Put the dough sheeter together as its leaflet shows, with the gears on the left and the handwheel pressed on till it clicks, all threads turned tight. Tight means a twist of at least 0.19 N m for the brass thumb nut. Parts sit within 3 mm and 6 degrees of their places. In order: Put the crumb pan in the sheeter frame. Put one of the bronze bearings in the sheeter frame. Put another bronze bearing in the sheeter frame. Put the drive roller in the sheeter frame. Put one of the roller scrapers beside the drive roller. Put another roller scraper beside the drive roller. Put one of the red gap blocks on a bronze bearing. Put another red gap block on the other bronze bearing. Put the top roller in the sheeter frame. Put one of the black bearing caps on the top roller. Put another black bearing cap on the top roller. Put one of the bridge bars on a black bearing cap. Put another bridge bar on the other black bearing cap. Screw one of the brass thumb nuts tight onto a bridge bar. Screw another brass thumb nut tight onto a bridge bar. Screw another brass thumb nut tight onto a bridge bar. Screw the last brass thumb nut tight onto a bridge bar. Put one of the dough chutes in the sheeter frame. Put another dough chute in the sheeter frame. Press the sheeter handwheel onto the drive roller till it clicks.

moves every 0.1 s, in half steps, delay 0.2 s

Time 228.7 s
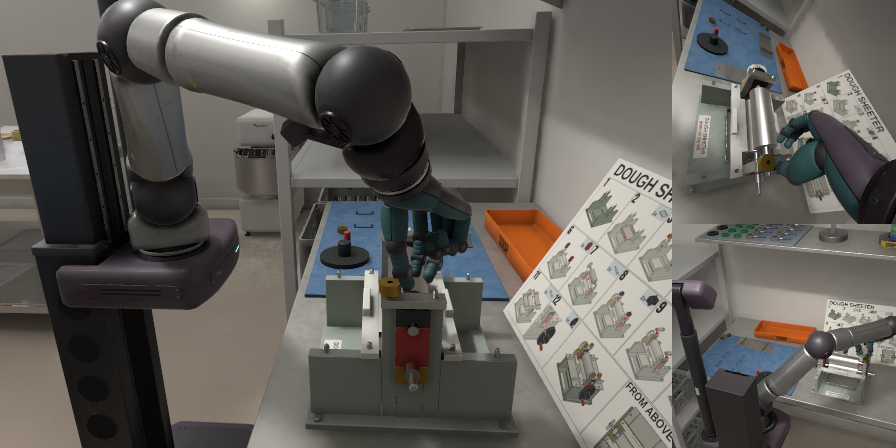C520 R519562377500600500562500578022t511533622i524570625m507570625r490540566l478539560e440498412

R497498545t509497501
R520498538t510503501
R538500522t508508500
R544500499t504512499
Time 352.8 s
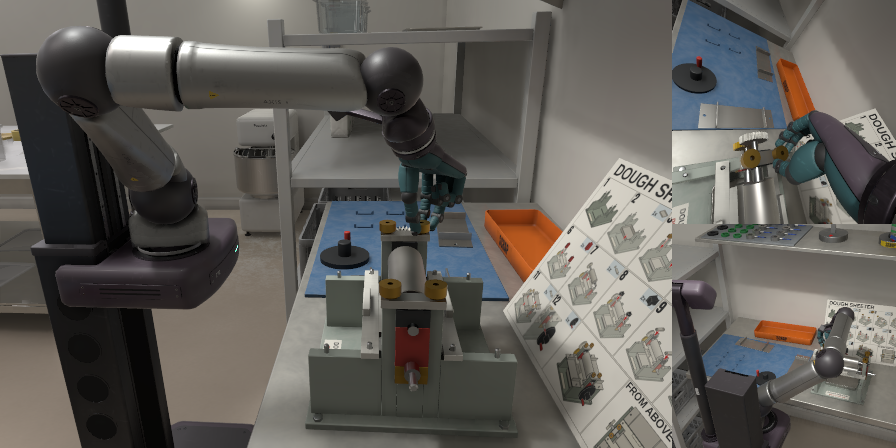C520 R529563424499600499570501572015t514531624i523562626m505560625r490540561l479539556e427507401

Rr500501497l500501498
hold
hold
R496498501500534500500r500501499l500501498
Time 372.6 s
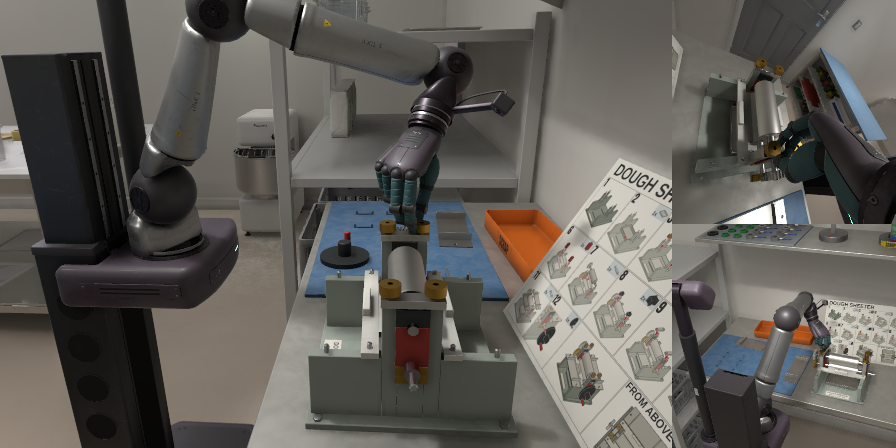C520 R526564427498600501439499421002t518537622i523561625m506548620r490543556l478541551e458487446

R510496486t504506498i501494498
R518494482499502496500t501499500i501501500m500501500
R518494482t502497500i501503500m500503500
Rt504497500i502504500m500505501
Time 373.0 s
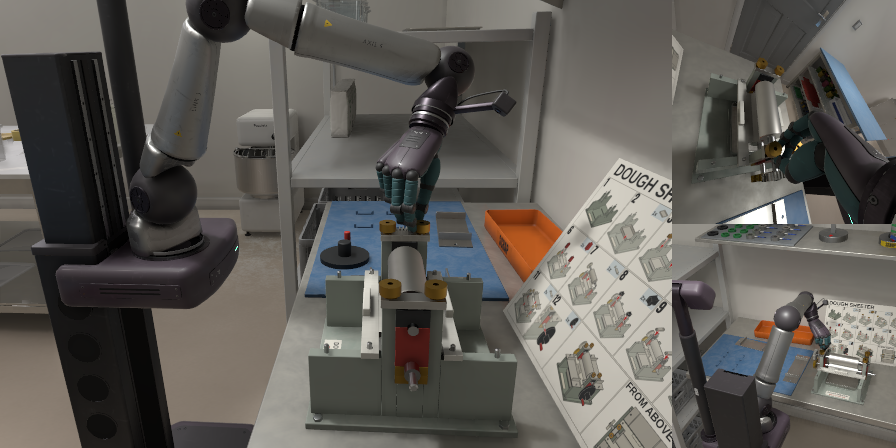C520 R527563426498600501438499421006t514535623i522562625m506548620r490543556l478541551e459487446

Rt507492501i502509500m501517504r500499502l501498502
Rt503492501i501509500m501522505r500498506l500498505
Rt500493501i500505500m501525506r500499504l500498505
Rt498498500i500498500m501526506r500499502
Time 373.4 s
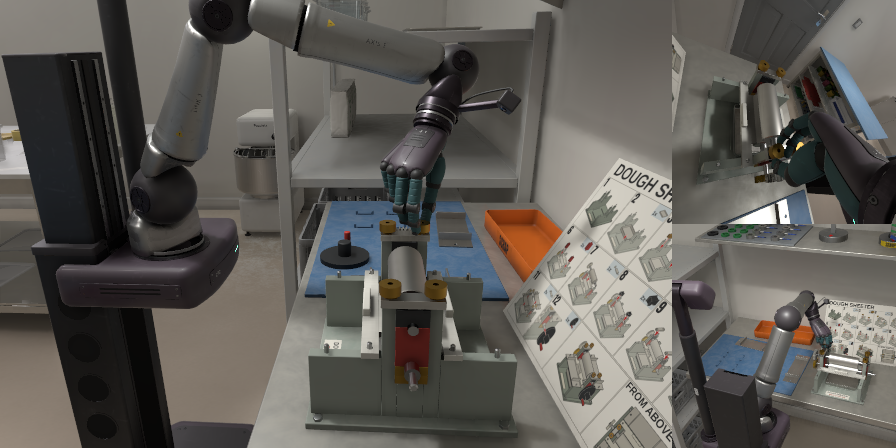C520 R529563426499600500438500422023t517526624i524572625m506555620r490542559l479540553e459488446

Rt498500500m500506501r500500502
Rm500495500l501500502
Rr500500502
Rm500495500r500500502
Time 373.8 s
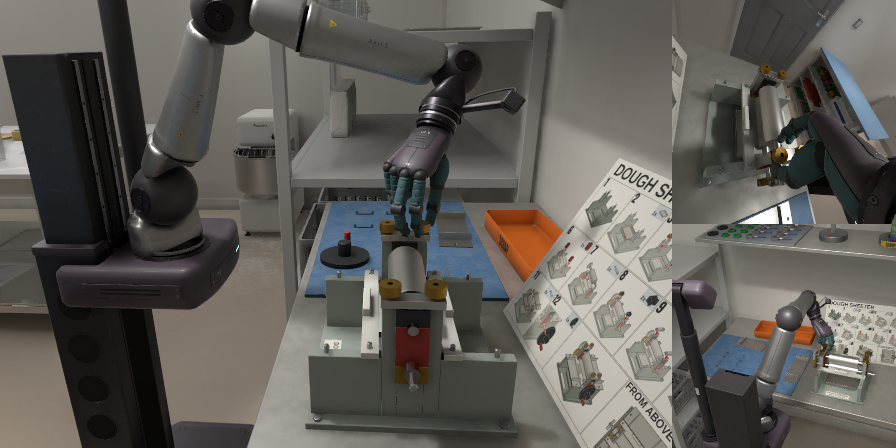C520 R529563424499600500438500422035t516524624i524570625m506577626r490541562l478539556e460488445

Rr500500502l500500502
Rr500500502
hold
Rr500499501
Rr500499501
hold
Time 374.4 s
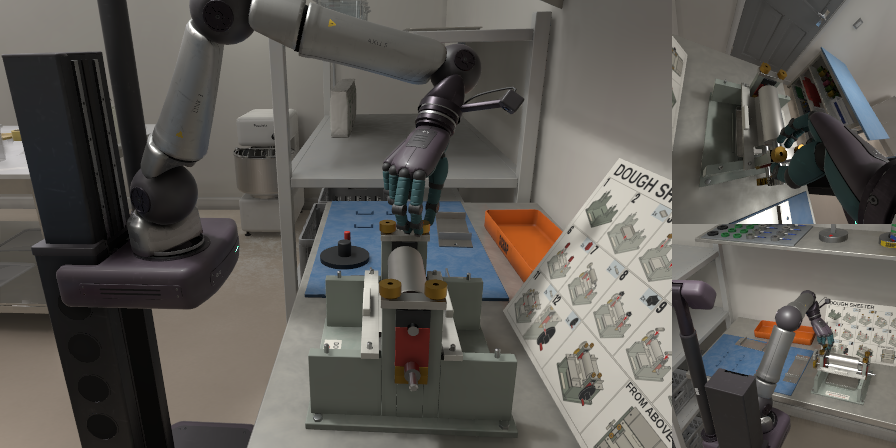C520 R529563424500600500438500422031t515524624i524570625m506570626r490540566l479539559e459488445

R498488501501498498500t500504500i500496500m500495500
R499468504
R503448516506496494500t500504500i500496500m500494500
R511438534514494490500t500504500i500496500
R518450557521490485500t500502500i500499500m500498499
R526478578526488482500t500511497i499495499m500494498r500500498l500501499
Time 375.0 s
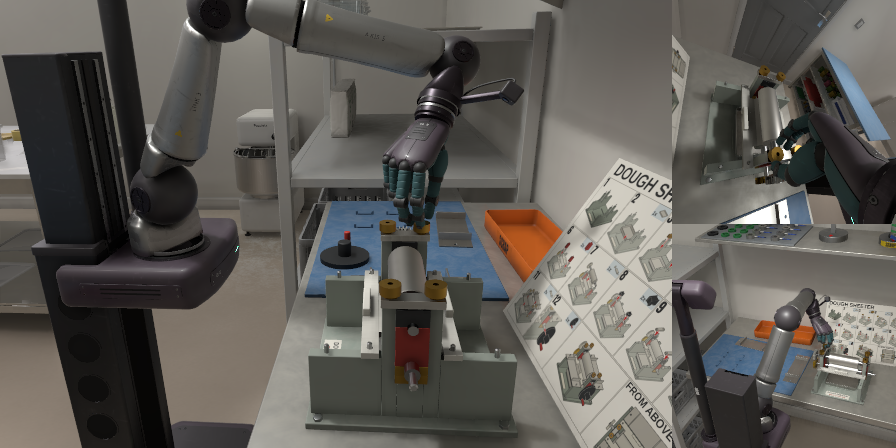C520 R530558426502600502439503421022t515528624i524565625m506564626r490540566l479539559e457486447

R534510596530484480500t500503499i500498499m500498499r500501500l501500500e494496500
R540536609531482480500t501510497i499494498m500495498r500500498l501500499e503502497
R541550615528480483500t500498501i500501501m500501501r500500501l500500501e515508495
R543558619525480486500t500505499i500498500m500498500r500500499l500500499e527514500
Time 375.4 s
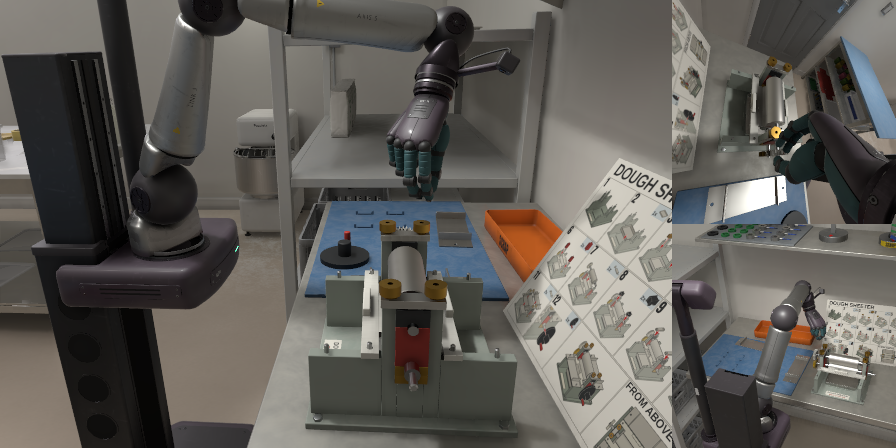C520 R535555439511598517446520418011t516535623i523561624m506560624r490540565l479539559e455485448

R544560623520478490500t499493502i501503501m500504501r500500501l500500501e541520504
R544560623515480493500m500503501e554526511
R544558624509480495500e564534518
R544558623503480497500t500498501e573540528
